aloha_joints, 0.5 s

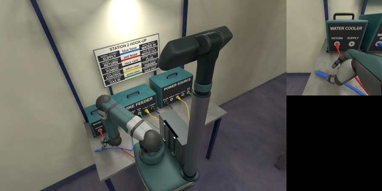R joints 62 66 120 -55 57, 331 -425 915, 63 -11 -77, -24 -97 -6, 15, tips 15 25 125, 16 68 125, 6 43 74. Torso joints 840. Base. Camera 220 466 1977, -25 -76 -59, -92 38 -10
[1.076, 1.147, 2.086, -0.953, 0.998, 0.16, 0.015, 0.025, 0.125, 0.016, 0.068, 0.125, 0.006, 0.043, 0.074, 0.840, 0.000, 0.000, 0.000]

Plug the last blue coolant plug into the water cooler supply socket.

[1.033, 1.270, 1.916, -0.928, 0.964, 0.17, 0.015, 0.025, 0.125, 0.016, 0.069, 0.125, 0.006, 0.043, 0.074, 0.840, 0.000, 0.000, 0.000]
